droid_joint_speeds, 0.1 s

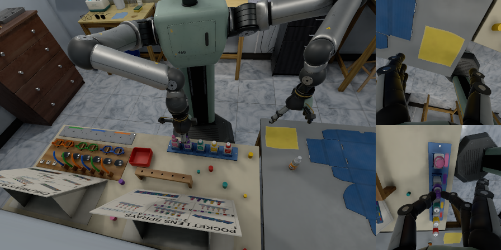R joints 111 19 -112 108 -70 18 2, 466 -61 881, -6 1 -100, -99 8 6, 6, tips 0 -13 143, 23 84 143, 0 11 146, -23 82 143. L joints 138 68 -141 121 -77 11 -131, 418 393 890, -1 0 -100, 4 -100 0, 126, tips 0 76 145, 23 -74 147, 0 -74 147, -23 -74 147. Torso joints 648. Base. Camera 916 24 1557, -60 -9 -79, 1 99 -12

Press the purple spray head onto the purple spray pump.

[-0.04, -0.01, -0.02, 0.01, 0.02, -0.05, 0.01, 1.00, 0.000, 0.000, 0.000, 0.000, 0.000, 0.000, 0.000, 0.000, 0.000, 0.000, 0.000, 0.000, 0.00, 0.00, 0.00, 0.00, 0.00, 0.00, 0.00, 0.00, 0.000, 0.000, 0.000, 0.000, 0.000, 0.000, 0.000, 0.000, 0.000, 0.000, 0.000, 0.000, 0.000, 0.000, 0.000, 0.00]
